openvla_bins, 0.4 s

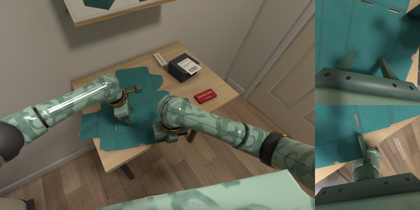R 43 133 592, -1 57 82, 98 -14 11, 0. L -116 46 672, 24 51 82, 19 81 -56, 70. Base. Head -10 55. Camera 596, 0 -57 -82

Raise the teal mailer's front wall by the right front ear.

126 111 122 127 128 128 0 128 128 128 128 128 128 162 128 128 128 128 128
